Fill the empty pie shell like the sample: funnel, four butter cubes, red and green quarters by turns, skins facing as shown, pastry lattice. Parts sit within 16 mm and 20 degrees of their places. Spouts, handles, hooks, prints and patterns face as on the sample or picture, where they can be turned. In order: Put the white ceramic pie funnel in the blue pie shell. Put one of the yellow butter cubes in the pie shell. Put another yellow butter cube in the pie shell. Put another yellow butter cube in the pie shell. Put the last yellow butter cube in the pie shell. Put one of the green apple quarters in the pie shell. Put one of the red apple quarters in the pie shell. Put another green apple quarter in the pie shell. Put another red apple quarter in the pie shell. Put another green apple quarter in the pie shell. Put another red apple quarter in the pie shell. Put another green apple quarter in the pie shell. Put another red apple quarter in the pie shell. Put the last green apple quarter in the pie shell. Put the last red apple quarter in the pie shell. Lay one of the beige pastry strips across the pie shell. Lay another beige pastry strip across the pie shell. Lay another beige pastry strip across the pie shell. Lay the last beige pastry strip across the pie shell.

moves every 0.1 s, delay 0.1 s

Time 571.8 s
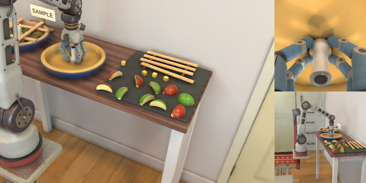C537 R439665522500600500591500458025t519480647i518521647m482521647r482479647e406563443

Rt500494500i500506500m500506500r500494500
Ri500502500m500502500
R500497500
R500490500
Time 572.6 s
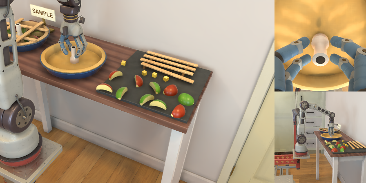C537 R439655522500600500591500458035t519474647i518526647m482526647r482474647e404562440

R512473498501495501500i500498500m500497500r500502500
R524482496502491502500t500505499i500494499m500494499r500506499
R534489494503487502500t500501500i500499500m500499500r500501500
R541496494503484502500m500501500
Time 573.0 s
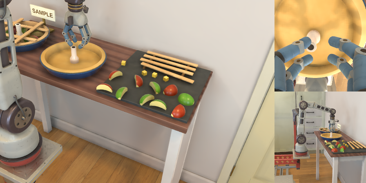C537 R446644521498600503594502467026t519479646i518521646m482520646r482479646e404562437

R544501493504482502500
R545504493505482502500
R544504492505482502500
R544505493505482501500
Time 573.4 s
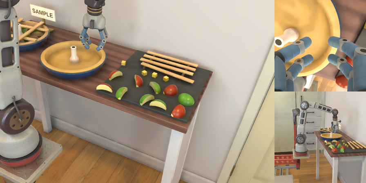C537 R465644517493599509599507493028t519478646i518522646m482522646r482478646e408563440

R544504493505482501500
R545504493505483500500
R545505493505483500500
R544505492506482500500
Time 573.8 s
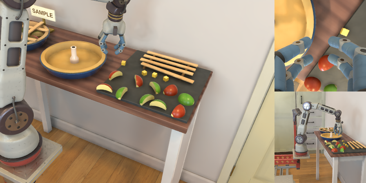C537 R484646514489598514598508519028t519478646i518522646m482522646r482478646e418564446

R544505492506482500500
R544505493506483500500
R544507493506483500500
R542508493507484499500
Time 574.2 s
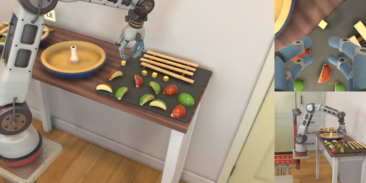C537 R503648511484597520589505545028t519478646i518522646m482522646r482478646e431568450

R536510494506486499500
R526511496504490499500
R515510498502494499500
R506505499
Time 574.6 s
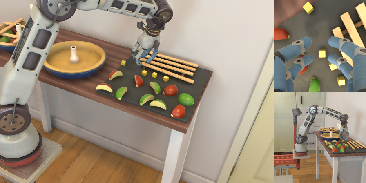C537 R516652508481595524580500560028t519478646i518522646m482522646r482478646e444574452

hold
hold
hold
hold
R500507500
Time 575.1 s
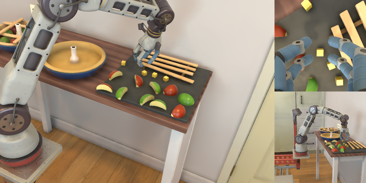C537 R517653508481595524579500561028t519478646i518522646m482522646r482478646e445574452

R500515500501501500500
R500520500
R500519499t500501500i500499500m500499500r500501500
R500516499t500505500i500496500m500495500r500504500
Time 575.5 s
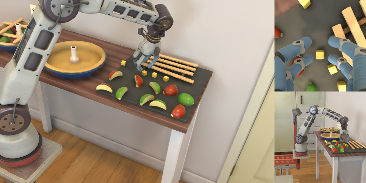C537 R517660508482595525580499560028t519478646i518522646m482522646r482478646e446575452

R500511500i500492500m500492500r500508500
R500507500t500505500i500496500m500496500r500504500
R500504500t500505500i500496500m500496500r500504500
Rt500505500i500496500m500496500r500504500
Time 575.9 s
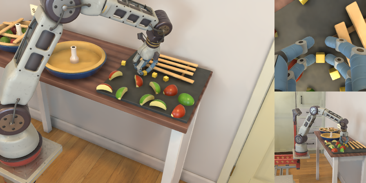C537 R517664508482595525580499560017t519483646i518516646m482517646r482483646e447575453

Rt500501499i500497499m500497499r500503499
hold
hold
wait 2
R500496500
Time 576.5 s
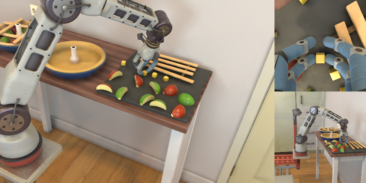C537 R517664508482595525580499560012t519485645i518513645m482516646r482484646e447576453

R500491500
R500484500
R500479500
R500477500
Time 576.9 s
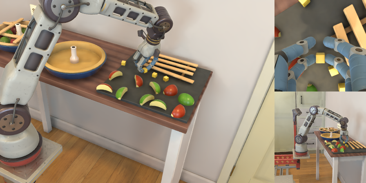C537 R517659508482595525580499560012t519485645i518513645m482516646r482484646e446575452

R500479500
R500487500
hold
hold
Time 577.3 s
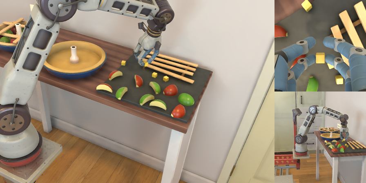C537 R517652508482595525580499561012t519485645i518513645m482516646r482484646e445574452

hold
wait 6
R492499502
R481497505
R468493509500501500500
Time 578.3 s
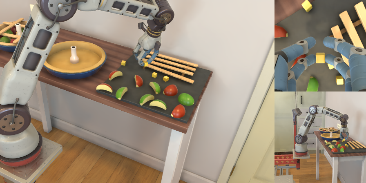C537 R516652508482595525580499560012t519485645i518513645m482516646r482484646e444574451

R457491512500502500500
R450490514500502500500
R448490514
R447490514500502501500
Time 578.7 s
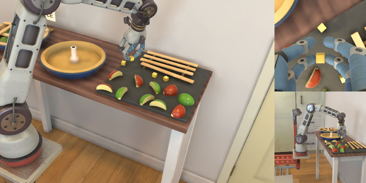C537 R499649513482595526581499559012t519485645i518513645m482516646r482484646e431568449

R447489514
R448489514500502500500
R448490514
R448490514500501501500
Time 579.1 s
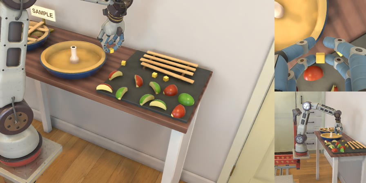C537 R476644520483595526583499556012t519485645i518513645m482516646r482484646e417564444

R448490514500502501500
R448490514
R448491514500501501500
R449496513500502501500
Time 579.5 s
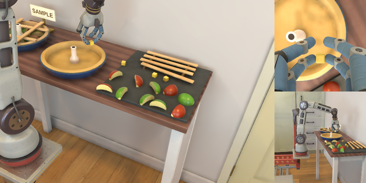C537 R454640527484595526584499554012t519485645i518513645m482516646r482484646e406562438

R453501512
R466510509
R480520506
R491533503
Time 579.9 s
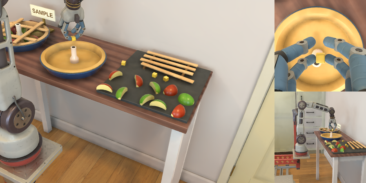C537 R435641532484595526585500553012t519485645i518513645m482516646r482484646e402562434

R497541501
R500540500
R500533500501501500500
R501523500t500498501i500502501m500499500r500500499
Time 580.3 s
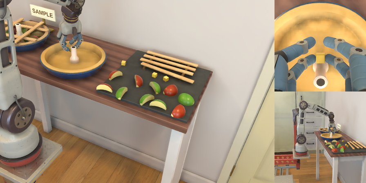C537 R432656533483595526585500553012t519485645i518513645m482516646r482484646e404562438

R501514500t500496501i500505501m500503500r500497500
R500507500t500495501i500507501m500505501r500495501
Ri500506501
R500501500t500497500
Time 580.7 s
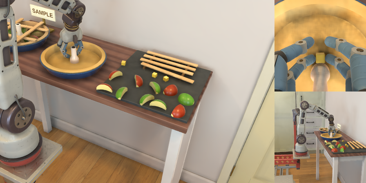C537 R433664533484595527585500552019t519482646i518517646m482518646r482482646e405562440

Rm500502500
hold
hold
R500492500
R500482500t500499500i500502500m500502500r500498500
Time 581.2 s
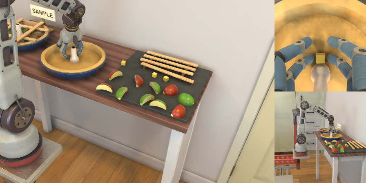C537 R433664533484595527585500552025t519479646i518520647m482521647r482480647e405562440

R500470499
R500462500m500501500
R503463500499501500500
R508471499498502500500
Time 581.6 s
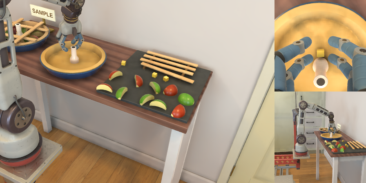C537 R433652533484595527585500552028t519478646i518522647m482523647r482478647e403562436

R520481499496506500500
R532489499494511500500
R541497499493514500500
R546502498493516500500
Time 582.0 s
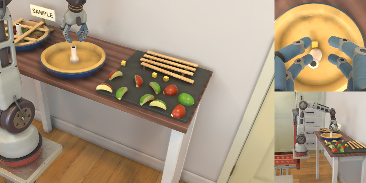C537 R441643532486596523590503544028t519478646i518522647m482522647r482478647e404562438

R549506498492517499500
R549508498492516498500
R548509498493516498500
R548508498493517498500
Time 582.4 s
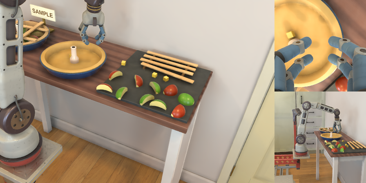C537 R461645531491598515598506521028t519478646i518522647m482522647r482478647e412564447

R548508498493517497500
R548510498494517497500
R546511498494516497500
R543513498494514497500
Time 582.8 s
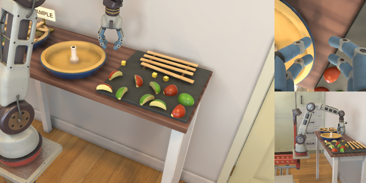C537 R482649529496600507600504495028t519478646i518522647m482522647r482478647e423567456

R531513499496511497500
R518512499498507498500
R508507500
R502503500
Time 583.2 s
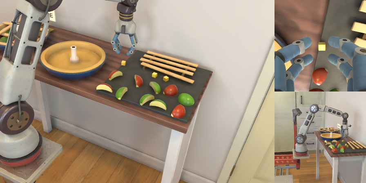C537 R496654527499600500598501479028t519478646i518522647m482522647r482478647e431571462

hold
hold
hold
hold
R500508500
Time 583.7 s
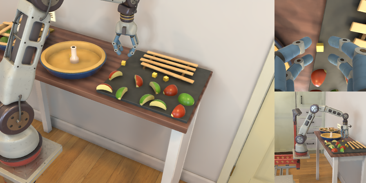C537 R497655527500600500598500479028t519478646i518522647m482522647r482478647e432572462

R499515500
R499519500
R499518500t500501500i500498500m500498500r500502500
R500516501t500505500i500494500m500494500r500506500
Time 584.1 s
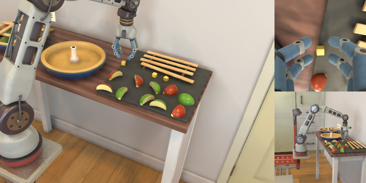C537 R496660527500600500598500479028t519478646i518522647m482522647r482478647e432572463

R500511500
R501507500t500505500i500494500m500494500r500506500
R501504500t500505500i500495500m500494500r500506500
R500502500t500504500i500496500r500504500
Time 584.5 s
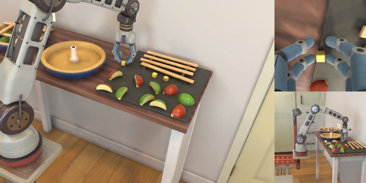C537 R496665527500600500598500479018t519483646i518517647m482517647r482483647e433573464

Rt500501499i500497498m500497498r500503498
Rm500497498r500503498
R500501500i500499499
hold
R500499500
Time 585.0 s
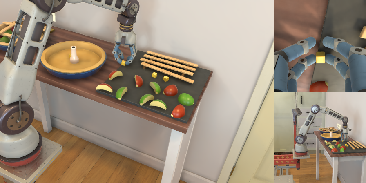C537 R496666527500600500598500479011t519485645i518512645m482515646r482485646e434573464

R500495500
R500491500
R500485500
R500479500
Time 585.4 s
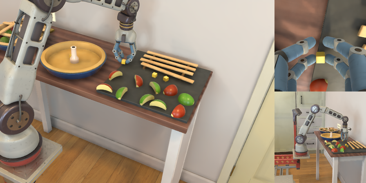C537 R496663527500600500598500479011t519485645i518512646m482515646r482485646e433573463

R500477500
R500479500
R499487500
hold
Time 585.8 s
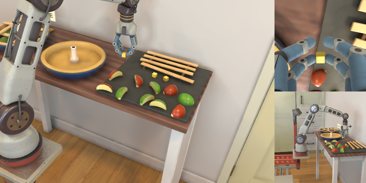C537 R496654527500600500598500479011t519485645i518512646m482515646r482485646e432572462

hold
hold
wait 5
R495499500500503500500
R487499500500507500500
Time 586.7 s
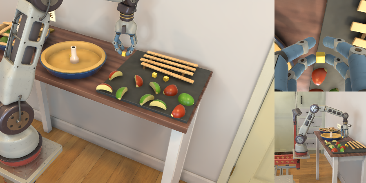C537 R496653527500600500598500479011t519485645i518512646m482515646r482485646e431571462

R477497500500511499500
R470496500500515500500
R465495500500518500500
R463496500500519500500
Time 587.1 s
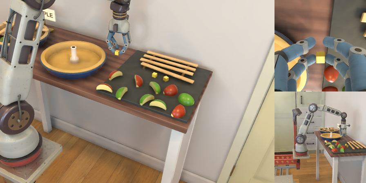C537 R487652528500600500593500464011t519485645i518512646m482515646r482485646e426569459

R462496500500519500500
R463496500500519501500
R463497501500519501500
R463498501500519500500
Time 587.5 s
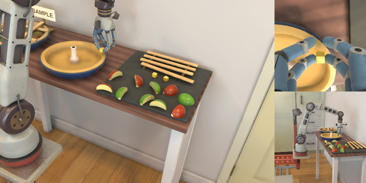C537 R471651528500600500579500439011t519485645i518512646m482515646r482485646e417566454

R463501500500518500500
R465505500501517500500
R472512500501514501500
R481518500500510501500
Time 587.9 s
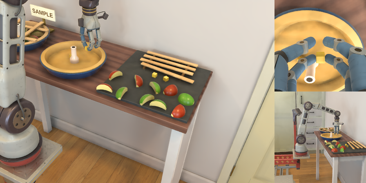C537 R456651529501600500560500420011t519485645i518512646m482515646r482485646e411564449

R490524501500506500500
R497526500500502500500
R500522500
R500515500
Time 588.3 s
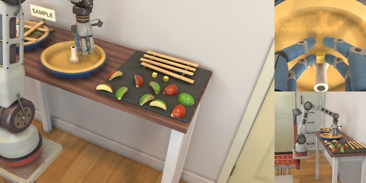C537 R450661529501600500552500414011t519485645i518512646m482515646r482485646e410564450

R500507500t500498500i500502500m500499499r500501499
R500503500t500496501i500506501m500503500r500497500
Rt500494501i500508501m500505500r500495500
Ri500507501m500505501r500495501
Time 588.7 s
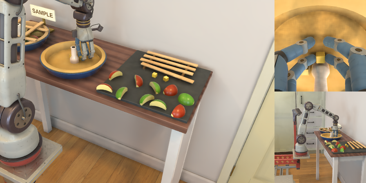C537 R450665529500600500552500414014t519483646i518514646m482516646r482484646e411565452

Rm500504500
Rm500502500r500498500
R500499500
R500492500
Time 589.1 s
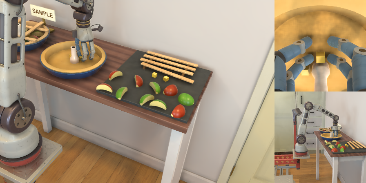C537 R450665529500600500552500415026t519479646i518521647m482521646r482479647e411565452

R501484500t500499500i500502500m500501500r500498500
R505478498
R512476495m500501500
R525479490500499500500
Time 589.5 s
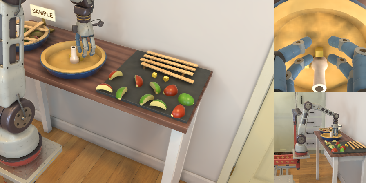C537 R452658528500600500552500415028t519478646i518522647m482522647r482478647e410564450

R538484486500498500500
R546491483500497500500
R549496482499497500500
R550499481499497500500
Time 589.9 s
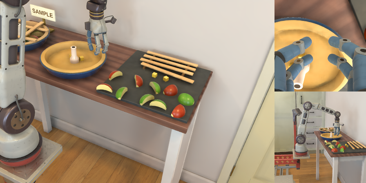C537 R468652522500600501555501416028t519478646i518523647m482522647r482477647e413564448

R551499481500497499500
R551499481500497499500
R550499481500497500500
R550500481500497500500
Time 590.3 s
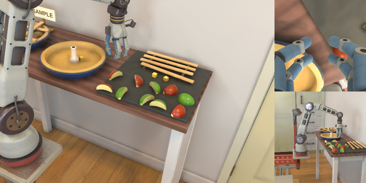C537 R490651513500600501558501419028t519478646i518523647m482522647r482477647e421566450

R550500481499498499500
R550499482499498499500
R550499482500497499500
R550500481500497499500
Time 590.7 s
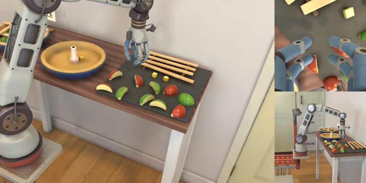C537 R511651504500600500561501421028t519478646i518523647m482522647r482477647e433569453

R550501481500497500500
R548502482500497500500
R544505484
R532508488500499499500
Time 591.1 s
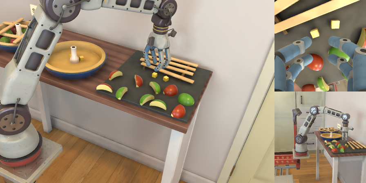C537 R532651496499600501565501424028t519478646i518523647m482522647r482477647e447575454

R519509493499499499500
R508505497
hold
hold
